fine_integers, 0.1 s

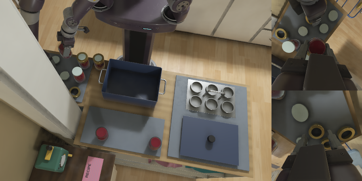R 407 -418 55, 0 1 -100, 88 -47 -1, 72. L 315 -328 143, 17 -33 -93, -90 -44 -1, 56. Base. Camera 869 96 1080, -39 -3 -92, -18 98 4
40662,-41827,5525,-26860,-16159,7,7233,31519,-32813,14276,24726,-15356,4790,5639,0,0,0

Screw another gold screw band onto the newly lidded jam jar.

40705,-41735,5555,-26914,-16099,33,7233,31425,-32851,10465,24580,-15418,4866,4842,12,4,-3
